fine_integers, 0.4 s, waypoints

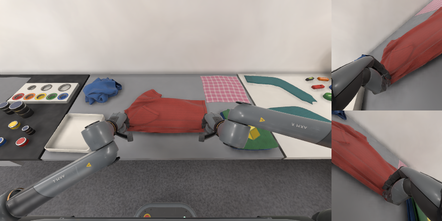R 461 -186 803, 14 1 -99, 99 1 14, 0, tips 17 43 121, 24 58 125, 6 57 125, -13 51 121. L 462 188 804, 15 0 -99, -99 0 -15, 0, tips 16 -44 121, 24 -57 125, 6 -57 124, -13 -52 121. Base. Head 0 50. Camera 127 0 1333, 64 0 -77, 0 -100 0
46078,-18573,80284,21387,21623,1592,0,1680,4295,12125,2445,5775,12489,560,5738,12473,-1290,5084,12127,46231,18767,80363,-21425,21416,-1616,0,1633,-4429,12101,2443,-5737,12454,560,-5678,12407,-1298,-5162,12102,0,0,0,7,8723

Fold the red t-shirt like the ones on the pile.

45758,-18646,80278,21386,21615,1599,45,1880,5095,11825,2345,4975,12189,560,5338,12273,-1290,5584,12127,46009,18852,80350,-21428,21420,-1595,0,1833,-5130,11801,2343,-5037,12154,560,-5378,12207,-1298,-5662,12102,2,0,-1,13,8722
